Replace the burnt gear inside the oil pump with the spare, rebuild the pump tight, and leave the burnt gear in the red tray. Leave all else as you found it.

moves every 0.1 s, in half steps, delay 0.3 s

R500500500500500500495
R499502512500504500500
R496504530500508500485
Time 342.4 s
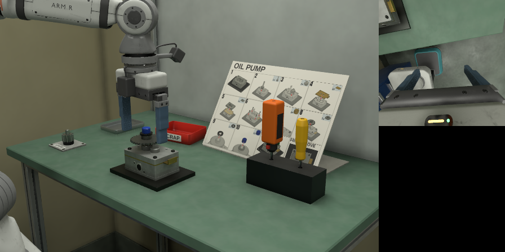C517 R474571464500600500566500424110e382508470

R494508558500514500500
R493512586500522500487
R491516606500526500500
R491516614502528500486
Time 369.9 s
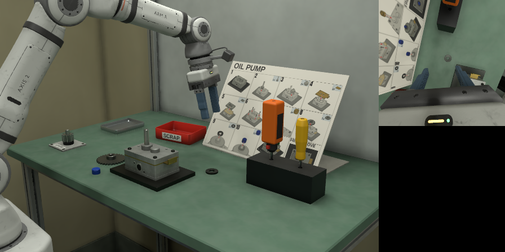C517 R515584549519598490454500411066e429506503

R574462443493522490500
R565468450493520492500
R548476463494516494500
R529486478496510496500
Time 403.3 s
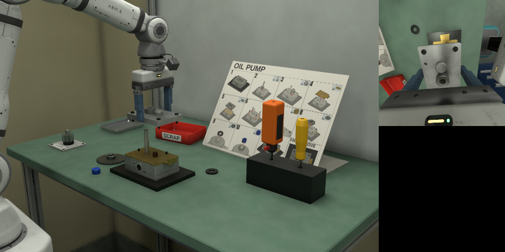C517 R475583547500600500430500428090e408495490

R545588551
R539596545
R536596540
R526590532
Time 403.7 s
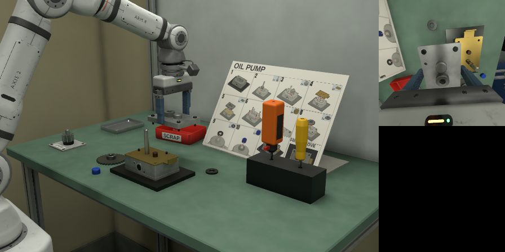C517 R488593562499600500430499428090e422503503

R519576521
R507552510
R502532504
R498522500
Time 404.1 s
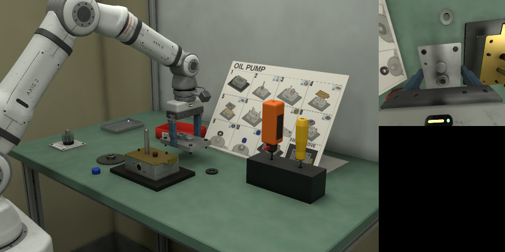C517 R496615571499600500430499428090e435516515

R498518498
R500510498
hold
hold
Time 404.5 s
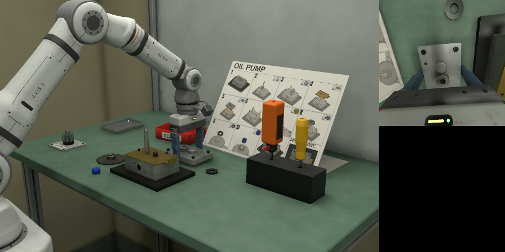C517 R497622572500600500430500428090e436518517

R500496500
hold
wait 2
R498500500500500500514
hold
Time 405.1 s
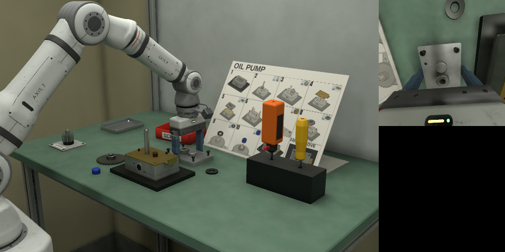C517 R497623572500600500430500428090e437519517

hold
hold
R500498498
R500488498
R500472498
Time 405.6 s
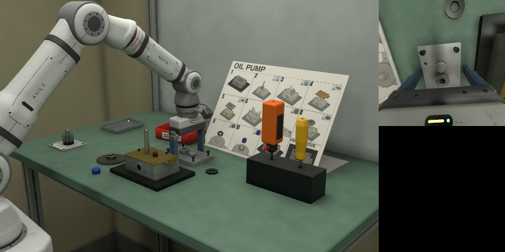C517 R496623572500600500430500428104e437518517

R496446496
R493422492
R483408481
R474406468
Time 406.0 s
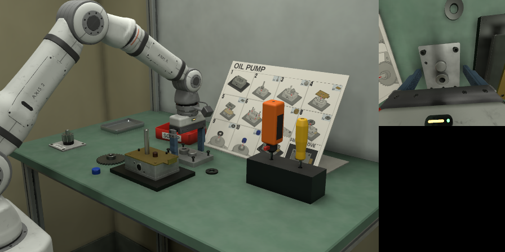C517 R497621571500600500430500428104e436518517

R469408458
R465412454
R456428443
R446448432
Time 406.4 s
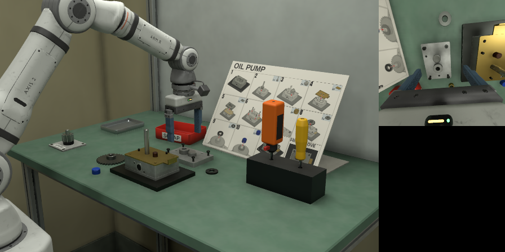C517 R493604568500600500430500428104e429510510

R441480424
R441510424
R448546435
R461570449
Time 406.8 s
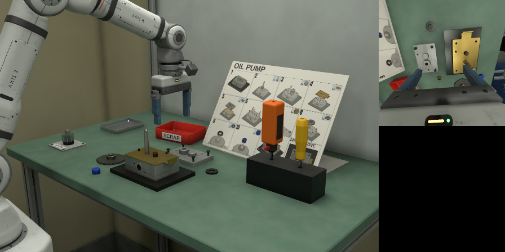C517 R484589556500600500430500428104e418500498

R478582471
R491580487
R496566498
R498546500
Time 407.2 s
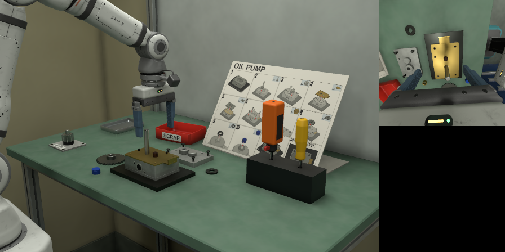C517 R474596543500600501430500428104e410495490

R500524500
hold
hold
R498498500500500500460
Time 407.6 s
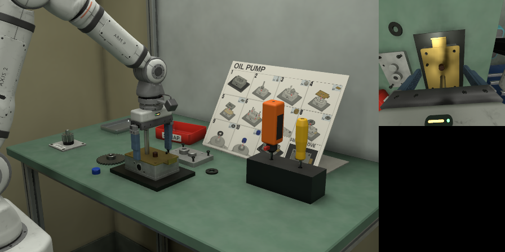C517 R472610541500600500430500428104e414497493

R498498500500500500460
R500500500500500500460
R500500500500500500460
R500500500500500500460
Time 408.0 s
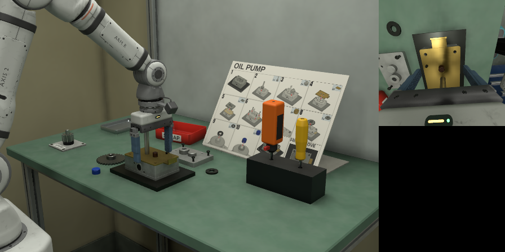C517 R472611541500600500430500428102e414497494

R500500500500500500490
R500500500500500500490
R500500500500500500490
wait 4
R500488500
R500476500
R500456500
R500436500
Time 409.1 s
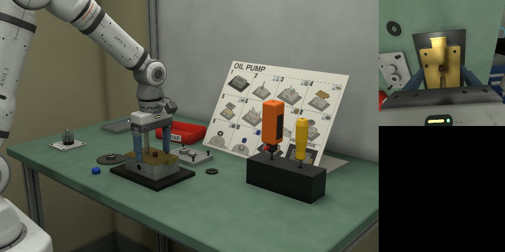C517 R472611541500600500430500428090e414497494

R500420500
R502414496
R515424485
R532442470
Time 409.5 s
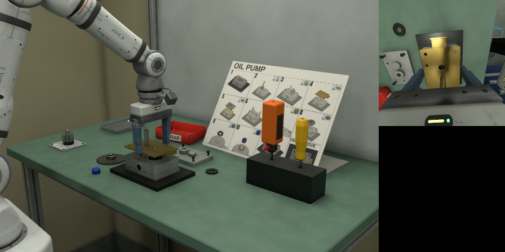C517 R472601541500600500430500428090e409495490

R553472451
R566496436
R575518429
R575530427
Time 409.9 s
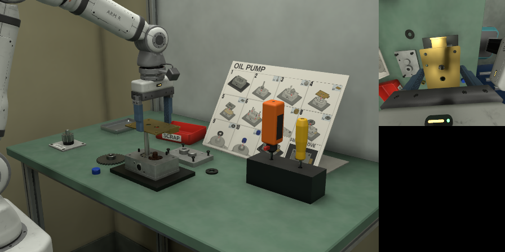C517 R475588538500600500430500428090e407494486

R575540429
R570550432
R564564438
R558576446
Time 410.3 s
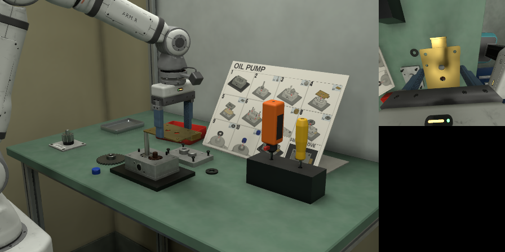C517 R492591522499600500430500428090e417496485

R547586455
R536592464
R523584477
R513570489
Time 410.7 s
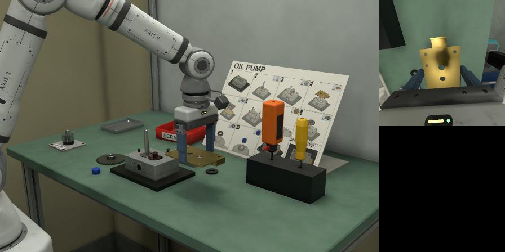C517 R503603511499600500430500428090e426500484

R504548496
R500530498
R498512500
hold
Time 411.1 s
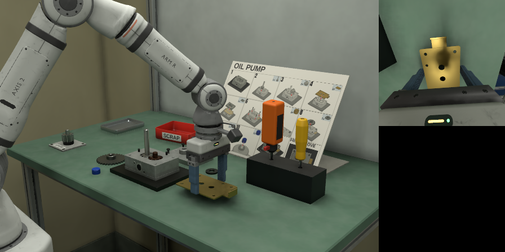C517 R509621506499600500430500428090e438506485

R500500500
hold
hold
hold
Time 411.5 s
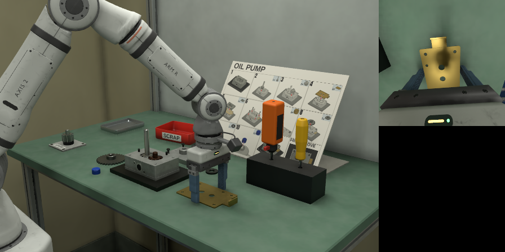C517 R509625506500600500430500428090e440507486

R500502500500500500514
hold
hold
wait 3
R500492500
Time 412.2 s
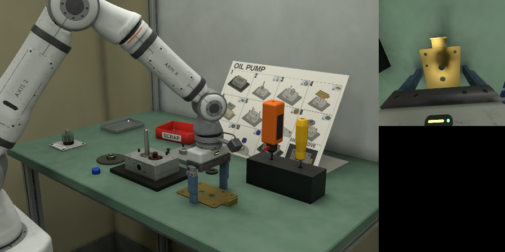C517 R509625506500600500430500428104e440508486

R500476500
R494454508500500500490
R479436519
R462430536500500500470
R445434551
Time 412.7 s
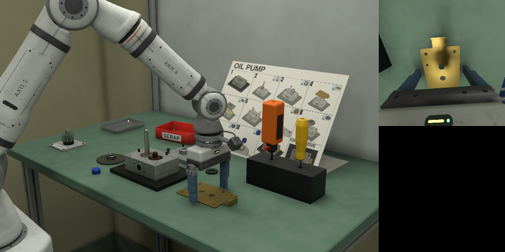C517 R509623506500600500430500428104e439507486

R436442562500500500467
R432446566
R430454568500500500470
R425464569
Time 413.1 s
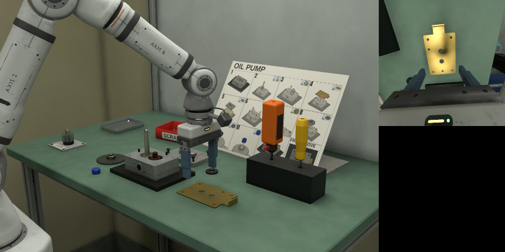C517 R502609512500600500430500428079e428501486

R425476569500500502478
R430486568
R440492556502500502492
R457496539
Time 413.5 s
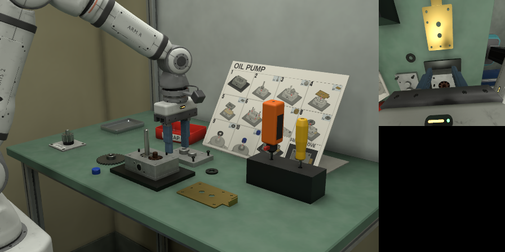C517 R488600526501600500430500428043e416496487

R477498523
hold
hold
hold
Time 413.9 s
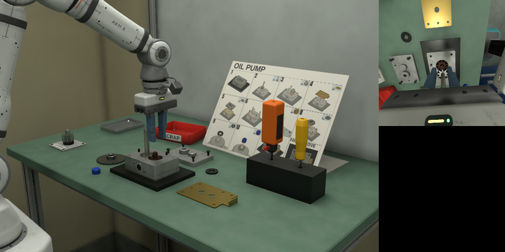C517 R475598538500600500430500428026e410495489

hold
hold
R500512500
R500528500
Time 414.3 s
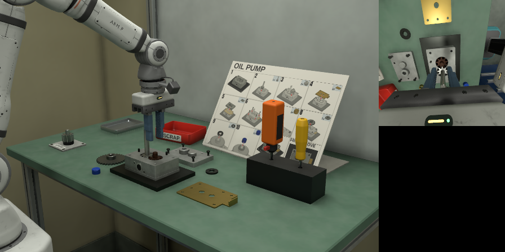C517 R474598539500600500430500428026e409495489

R498546500
R498554502
R500546500
R500532500
R500516500
